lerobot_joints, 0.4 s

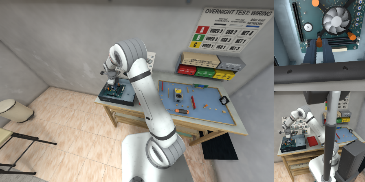R joints -28 38 94 0 49 -43, 570 265 931, 0 -1 -100, 94 -33 0, 12. Torso joints 505. Base. Camera 0 141 1536, 64 -8 -76, -12 -99 0
{"j1.pos": -27.5, "j2.pos": 37.7, "j3.pos": 93.9, "j4.pos": -0.3, "j5.pos": 48.7, "j6.pos": -43.2, "grip.pos": 11, "t1.pos": 505.0, "forward.pos": 0.0, "left.pos": 0.0, "turn_left.pos": 0.0}

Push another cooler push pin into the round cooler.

{"j1.pos": -27.5, "j2.pos": 38.5, "j3.pos": 94.3, "j4.pos": -0.3, "j5.pos": 47.4, "j6.pos": -43.1, "grip.pos": 0, "t1.pos": 505.0, "forward.pos": 0.0, "left.pos": 0.0, "turn_left.pos": 0.0}
